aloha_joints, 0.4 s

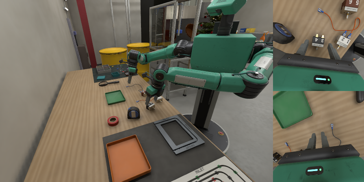R joints -27 68 40 126 66 -100 68, 402 -548 74, 23 -15 -96, -75 -66 -7, 18. L joints 81 -13 -82 65 -94 80 -29, 545 -274 60, -7 -29 -96, -96 27 -1, 66. Torso joints 545. Camera 1108 10 479, -72 -50 -48, -55 83 -4
[1.418, -0.221, -1.427, 1.134, -1.642, 1.397, -0.515, 0.60, -0.475, 1.187, 0.691, 2.203, 1.154, -1.750, 1.187, 0.16, 0.545]

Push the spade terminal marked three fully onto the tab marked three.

[1.275, -0.053, -1.274, 1.295, -1.569, 1.196, -0.612, 0.60, -0.456, 1.289, 0.428, 2.360, 0.767, -1.469, 1.370, 0.16, 0.545]
